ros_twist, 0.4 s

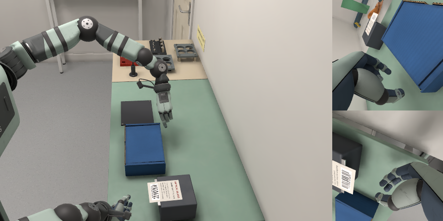R 504 -132 85, 40 91 -15, -3 -15 -99, 12, tips 13 28 104, 20 53 105, 5 53 105, -9 34 54. L 606 233 94, 17 2 -99, -12 99 0, 22, tips 13 -15 104, 12 -63 105, 6 -36 62, -8 -34 55. Base. Camera 603 -710 878, 1 79 -61, 100 2 3

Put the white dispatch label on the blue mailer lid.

right_twist: {linear: {x: 0.080, y: 0.041, z: -0.025}, angular: {x: 0.14, y: 0.14, z: -0.60}}
right_gripper: {position: 0.018}
right_thumb: {thumb_x: 0.000, thumb_y: 0.000, thumb_z: 0.000}
right_index: {index_x: 0.000, index_y: 0.000, index_z: 0.000}
right_middle: {middle_x: 0.000, middle_y: -0.003, middle_z: -0.001}
right_ring: {ring_x: 0.000, ring_y: 0.000, ring_z: 0.000}
left_twist: {linear: {x: 0.001, y: 0.001, z: -0.001}, angular: {x: 0.00, y: 0.00, z: 0.00}}
left_gripper: {position: 0.023}
left_thumb: {thumb_x: 0.000, thumb_y: 0.000, thumb_z: 0.000}
left_index: {index_x: 0.000, index_y: 0.000, index_z: 0.000}
left_middle: {middle_x: 0.000, middle_y: 0.000, middle_z: 0.000}
left_ring: {ring_x: 0.000, ring_y: 0.000, ring_z: 0.000}
cmd_vel: {linear: {x: 0.000, y: 0.000}, angular: {z: 0.000}}
